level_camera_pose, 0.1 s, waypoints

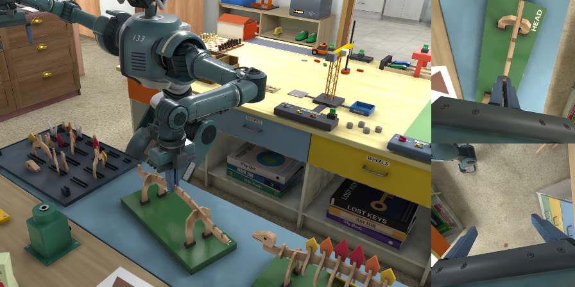R -801 465 1638, 1 100 1, -73 1 -68, 110. L -95 615 873, -1 100 1, 77 0 63, 5. Base. Camera 745, 1 49 87, 100 -3 0
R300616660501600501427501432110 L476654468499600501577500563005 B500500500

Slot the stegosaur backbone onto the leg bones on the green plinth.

R300616660501600501427502431110 L476656469498600503577499563000
